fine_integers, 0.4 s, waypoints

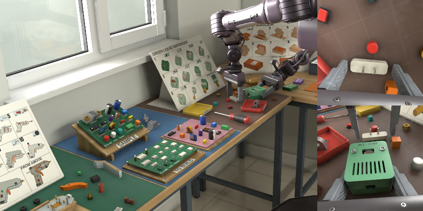R 455 -69 758, 20 87 -45, 97 -23 -1, 66. L 501 50 764, 0 0 -100, 98 -22 0, 77. Base. Camera -827 1508 1478, 75 -56 -36, -62 -78 -6
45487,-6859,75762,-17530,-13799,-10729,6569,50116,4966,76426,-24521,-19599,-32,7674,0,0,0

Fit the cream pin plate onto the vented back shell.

45469,-6791,75795,-17507,-13934,-10763,5568,50116,4966,76026,-24598,-19566,-44,7674,-15,28,-4
